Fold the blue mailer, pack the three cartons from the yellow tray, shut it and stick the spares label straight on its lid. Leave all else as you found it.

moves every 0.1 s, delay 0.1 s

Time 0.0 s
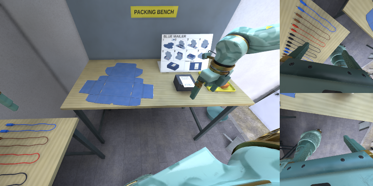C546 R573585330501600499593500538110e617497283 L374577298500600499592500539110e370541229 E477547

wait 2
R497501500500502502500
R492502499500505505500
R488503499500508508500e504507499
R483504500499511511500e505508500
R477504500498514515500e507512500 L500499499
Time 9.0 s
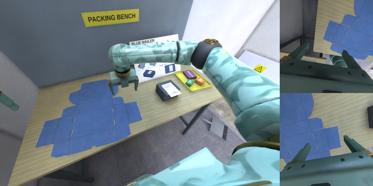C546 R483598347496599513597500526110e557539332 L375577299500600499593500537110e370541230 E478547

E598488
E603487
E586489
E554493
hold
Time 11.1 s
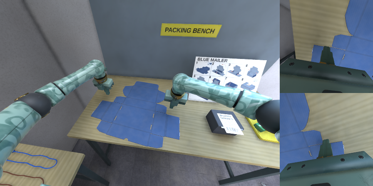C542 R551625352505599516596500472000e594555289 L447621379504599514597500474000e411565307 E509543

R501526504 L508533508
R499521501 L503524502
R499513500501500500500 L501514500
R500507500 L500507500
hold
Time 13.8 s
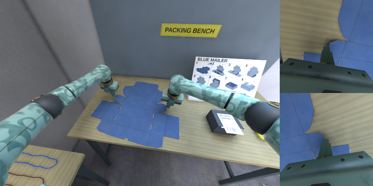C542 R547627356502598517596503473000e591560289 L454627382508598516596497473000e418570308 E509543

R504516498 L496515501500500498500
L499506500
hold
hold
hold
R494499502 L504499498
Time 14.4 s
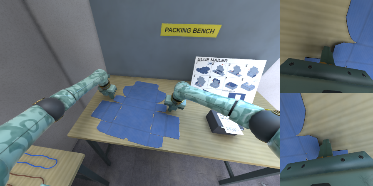C542 R551635355496598519596509473000e593564287 L450635383513598515596491473000e419572308 E509543

R488497504 L509497497
R488489504501500503500 L510489497499500496500
R489480503502500507500 L510481497498500492500
R487476503503500509500e509491499 L514477495497500491500
R483478504503499509500e504492501 L518479494497500492500
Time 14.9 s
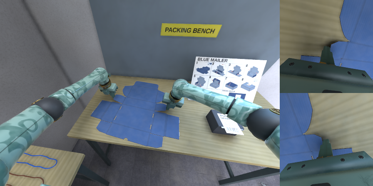C542 R546631356492598520595514473000e592563287 L454631382518597513595486473000e418571307 E509543

R479485505501500506500 L521484493498500495500
R476490506 L524490493
R475494506500500499500 L525494493500500500500
R475497506 L525497493501500501500
R474502506500500499500 L526501492
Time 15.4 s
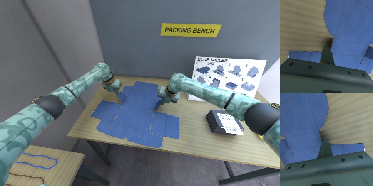C542 R535624359484596522594522474000e588560290 L465623379525596511594478474000e419570308 E509543

R474506506 L526506492
R476512506 L524512493
R480517505 L521517494
R485520504 L514520495
R490519503 L509519496
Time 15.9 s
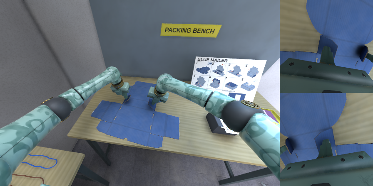C542 R522628363485596522594521474000e574562294 L478628376524596512594479474000e425573309 E509543

R495515501 L505515498
R498510500 L503510499
L501505499
R500504499 L501504499
R501497499 L499497500
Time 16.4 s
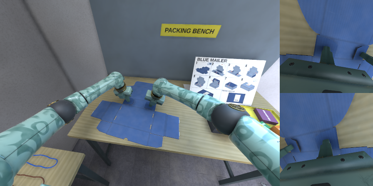C542 R519634364485596523594521474000e568565294 L480634375524596512594480474000e428576309 E509543

R504489498 L496489501
R510480497 L491480502
R514477496 L487477503
R517477495 L484478504
R517479493499500500500 L481479503500500501500
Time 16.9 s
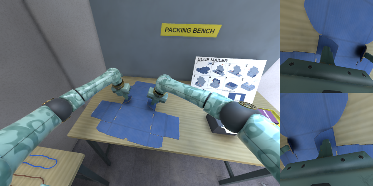C542 R523627363485596523594521474000e575562294 L477627376524596512594479474000e425573309 E509543

R519477482497499497500e526483497 L474477494499501504500
R519477469494499495500e529479496 L467477483497501507500
R515486459494499495500 L466486473497501507500
R509499455494499496500 L469499466497500506500
R506508453494500496500 L471509462497500506500
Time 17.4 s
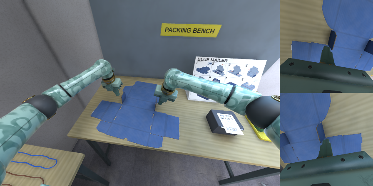C542 R532617351490598517595515474000e590554291 L463616370517598509595486473000e412568306 E509543

R504512452494500497500 L472512460497500505500
R503513451495500497500 L472513459497501505500
R502514450495500497500 L472514459496501505500
R503514451494499497500 L472514459496500505500
R503514451494499497500 L473514459497500504500
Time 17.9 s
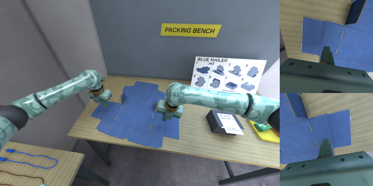C542 R535622325495600509596507473000e600554286 L448622350508600505596494473000e394569295 E509543

R502514452495500497500 L474514461497500504500
R502515456495500497500 L476516464497500504500
R501519471 L484520475497500503500
R499522488 L494522488
R499520497499500500500 L500519497
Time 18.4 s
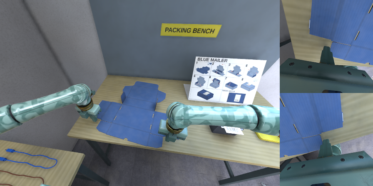C542 R536630303500600501596500473000e604558283 L435630332500600501596500473000e382567283 E509543

R500514499 L501514499
R500507499 L500507499
hold
hold
R493502501 L506502497
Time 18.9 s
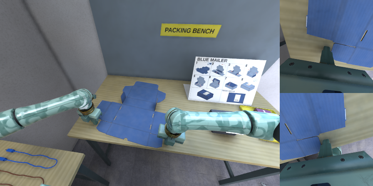C542 R535636303500600500596500473000e602561283 L435635331500600500596500473000e383569283 E509543

R486501502 L511501496
R485501502 L513501496
R490500502 L509500498
R493497502 L508498498
R493494501 L508494498
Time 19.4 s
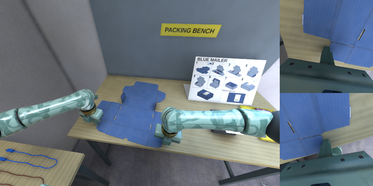C542 R532636303502600500596498473000e599561285 L437635330498600500596502473000e384570284 E509543

R492489501 L509489497
R492485501 L510486496
R490483502 L512485496
R489484502 L512486496
R488484502 L513486496
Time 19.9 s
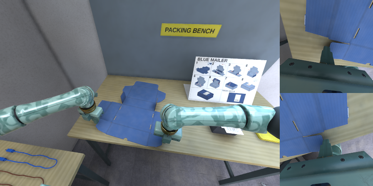C542 R532631303502600500596498473000e598557286 L438631330498600501596502473000e384568285 E509543

R491487502501500503500 L511488496
R504500499502500506500 L498501500499501494500
R517515495503500508500 L485516504498501491500
R518524495502500507500 L484524505498500493500
R510524497501500504500 L491523503499500496500
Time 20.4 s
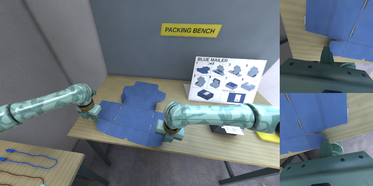C542 R533629303496600501596505473000e603558283 L437628330504600498596495473000e382566283 E509543

R504516500 L496516500500500498500
R501505500 L498505500
hold
hold
R494499501 L505499499
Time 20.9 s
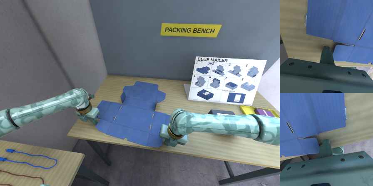C542 R535636302492600502596508473000e606563279 L435635331508600498596491473000e381568281 E509543

R488497503501500501500 L510497498500500499500
R488489503501500504500 L511489497499500496500
R490481503502500507500 L510481496498500493500
R487477503503500509500 L514478495497500491500
R483479504503500509500 L518479494497500491500
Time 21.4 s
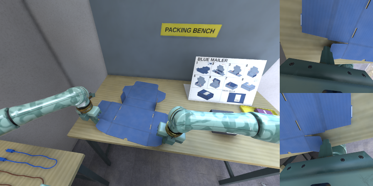C542 R531631303487599504595514473000e606561280 L439631330513599497595486473000e381567281 E509543

R478483505501500506500e493501505 L522484493
R476489506 L524490493
R475494506 L525494493
R474497507500500499500 L526497492501500501500
R474501507 L526502492
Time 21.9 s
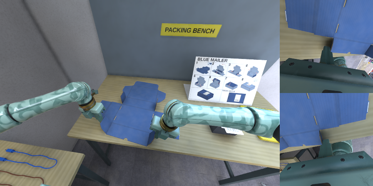C542 R520624306479598506594522474000e601561284 L450623327521598494594478474000e383566284 E509543

R474506507 L526506493
R477512506500500500500 L523512493
R480517505 L520516494
R485519504 L515519495
R490520502 L510519497
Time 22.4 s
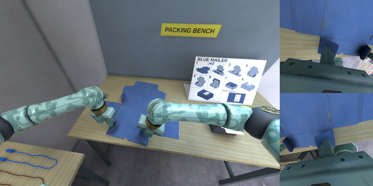C542 R507628310480598506594521474000e587564289 L463628323520598495594479474000e390572289 E509543

R495515501 L505515498
R498510500 L502511499
R500505500
R500503500 L501504500
R502496499 L499497500
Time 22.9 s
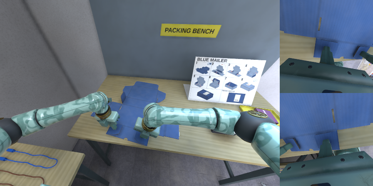C542 R504634311480598506594521474000e584568290 L465634323520598495594479474000e392576289 E509543

R504488498 L496488501
R509480497 L491480502
R514478496 L487478503
R517478495 L484479504
R519479495500500499540 L481478507500500501540
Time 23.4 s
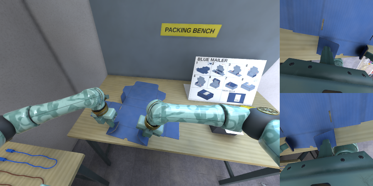C542 R508627310480598506594521474000e589563289 L462627323520598495594479474000e389572289 E509543

R528476499499500496540 L475476514500500504540
R538477505497500493540 L470477524501500507540
R544491513498500493523 L470491533502500507526
R546507519499500495500 L471506540
R547516522499500497500 L472515543501500503500
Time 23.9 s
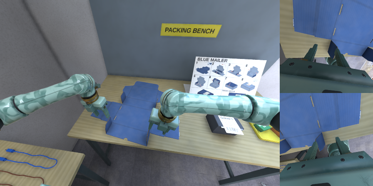C542 R522617311486599504595515473059e600553287 L450616331514599496595486473058e386564290 E509543

R547518523499500497500 L473518544501500504500
R547518524499500497500 L473519544502500504500
R543519522499500497500 L474519541502500503500
R529522515 L483522528
R513524507 L493525514501500501500
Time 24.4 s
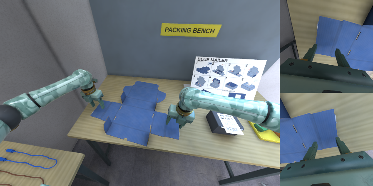C542 R549627323492600502596508473060e609556279 L434626356508600497596492473060e393567295 E509543

R504520502501500499500 L498522504
R501514500 L500515500
R499507499 L500507500
hold
hold
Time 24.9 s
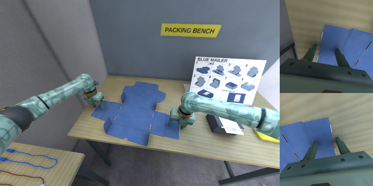C542 R553635326494600502596507473060e608561278 L432635360507600498596493473060e397571297 E509543

R491502501 L508502497
R484501502500501501500 L516501495
R482501503 L517501495
R487500502 L512500497
R487498502 L513497497
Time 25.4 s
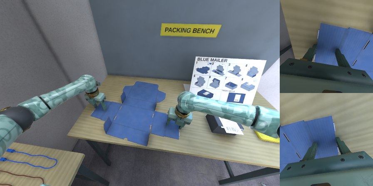C542 R550635326496600501596505472062e606561280 L434635359505600499596495473062e398571297 E509543

R487494501 L514494497
R487489501 L514490496499501496500
R486485501 L515488496
R485483502 L517487495
R484484502 L517488495
